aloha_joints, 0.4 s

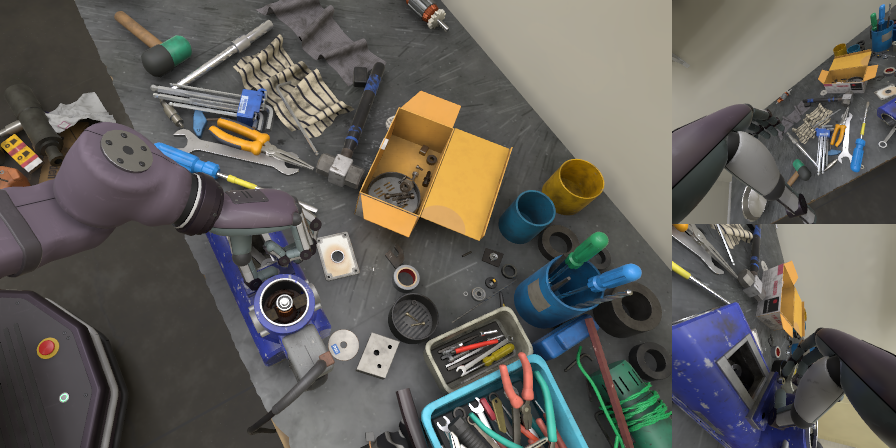R joints -33 31 -22 104 -83 38 57, 702 -208 103, 9 -57 -82, 99 11 3, 10, tips 15 23 121, 16 60 123, 7 35 79, -9 32 70, -22 31 62. L joints -21 11 6 81 -36 63 29, 611 174 333, 0 0 -100, -100 0 0, 114, tips 15 24 137, 21 -109 141, 4 -109 140, -13 -110 136, -28 -111 118. Torso joints 277. Camera 622 -392 690, 26 33 -91, 87 -49 7
[-0.359, 0.196, 0.105, 1.419, -0.632, 1.106, 0.506, 1.00, 0.015, 0.024, 0.137, 0.021, -0.109, 0.141, 0.004, -0.109, 0.140, -0.013, -0.110, 0.136, -0.028, -0.111, 0.118, -0.571, 0.542, -0.391, 1.822, -1.457, 0.669, 1.001, 0.08, 0.015, 0.023, 0.121, 0.016, 0.060, 0.123, 0.007, 0.035, 0.079, -0.009, 0.032, 0.070, -0.022, 0.031, 0.062, 0.277]

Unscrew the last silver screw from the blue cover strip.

[-0.358, 0.195, 0.104, 1.422, -0.632, 1.103, 0.506, 1.00, 0.015, 0.024, 0.137, 0.021, -0.109, 0.141, 0.004, -0.109, 0.140, -0.013, -0.110, 0.136, -0.028, -0.111, 0.118, -0.541, 0.886, -0.334, 1.284, -1.020, 1.321, 1.128, 0.10, 0.018, 0.020, 0.123, 0.016, 0.059, 0.123, 0.007, 0.035, 0.079, -0.009, 0.032, 0.070, -0.023, 0.032, 0.062, 0.278]
